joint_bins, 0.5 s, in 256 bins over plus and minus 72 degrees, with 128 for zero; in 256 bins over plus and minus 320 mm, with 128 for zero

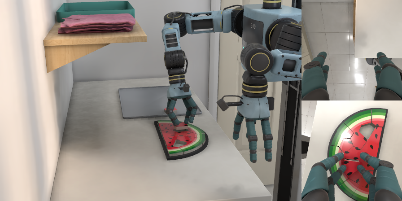R joints 87 27 -105 110 -92 57 -110, 369 27 60, -7 33 -94, 98 20 0, 36, tips 19 -26 131, 19 26 131, -19 21 135, -19 -22 135. L joints 107 117 -99 124 -93 99 -82, 281 480 162, 0 0 -100, 0 -100 0, 112, tips 19 66 131, 19 -66 131, -19 -66 131, -19 66 131. Torso joints 633. Base. Camera 637 1389 602, -11 -94 -32, -99 12 -2

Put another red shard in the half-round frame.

128 129 128 128 128 127 127 83 128 128 128 128 128 128 128 128 128 128 128 128 128 128 128 128 128 128 128 255 128 128 128 128 128 128 128 128 128 128 128 128 128 128 128 128
